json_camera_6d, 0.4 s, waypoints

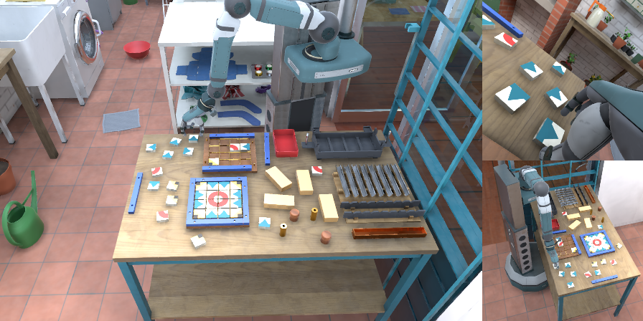R -215 -119 1600, 0 79 62, -100 0 1, 38, tips 15 10 124, 15 83 125, 7 44 74. Base. Camera 1067, 0 -72 -70
{"arm": {"position": [-0.215, -0.119, 1.600], "rotation": [-0.008, 0.616, -0.788, -1.000, -0.002, 0.009], "gripper": 0.038, "thumb": [0.015, 0.010, 0.124], "index": [0.015, 0.083, 0.125], "middle": [0.007, 0.044, 0.074]}, "base": [0.000, 0.000, 0.000]}

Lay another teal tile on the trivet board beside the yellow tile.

{"arm": {"position": [-0.215, -0.114, 1.608], "rotation": [-0.005, 0.616, -0.787, -1.000, -0.002, 0.006], "gripper": 0.032, "thumb": [0.015, 0.014, 0.124], "index": [0.015, 0.078, 0.125], "middle": [0.007, 0.044, 0.073]}, "base": [0.000, 0.000, 0.000]}
